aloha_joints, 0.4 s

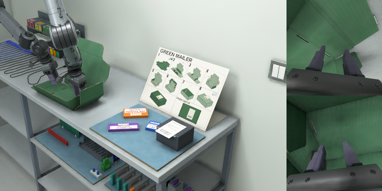R joints -3 35 -64 92 -9 -54 65, 205 -152 895, 14 2 -99, -19 98 0, 44. L joints -13 26 -64 90 19 -49 11, 172 86 897, 26 -9 -96, 64 77 10, 45. Torso joints 766. Base. Camera -453 -1580 1701, 53 71 -47, 80 -60 1
[-0.224, 0.455, -1.126, 1.573, 0.338, -0.855, 0.187, 0.48, -0.048, 0.606, -1.116, 1.598, -0.155, -0.944, 1.139, 0.47, 0.766, 0.000, 0.000, 0.000]

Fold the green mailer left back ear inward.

[-0.334, 0.521, -0.981, 1.575, 0.315, -0.574, 0.470, 0.48, -0.025, 0.551, -1.148, 1.460, -0.114, -0.863, 1.113, 0.47, 0.767, 0.000, 0.000, 0.000]
